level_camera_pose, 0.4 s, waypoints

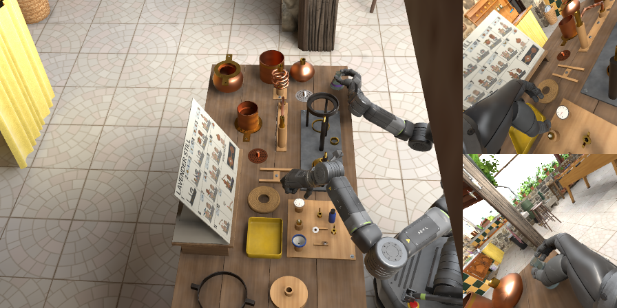R 375 1558 1792, -64 21 74, 76 0 65, 22, tips 15 29 124, 23 66 125, 6 64 125, -10 41 57, -22 41 52. L 143 1497 1135, -3 100 2, 82 3 -57, 49, tips 15 -15 124, 24 -79 125, 7 -79 125, -10 -40 66, -22 -40 59. Base. Camera 1636, -4 75 66, 100 5 0
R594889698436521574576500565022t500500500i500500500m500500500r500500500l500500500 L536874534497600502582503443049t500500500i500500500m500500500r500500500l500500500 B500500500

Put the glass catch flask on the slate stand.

R598883680421521558559500581007t501516495i499493498m500492497r500501499l500501499 Li500500499
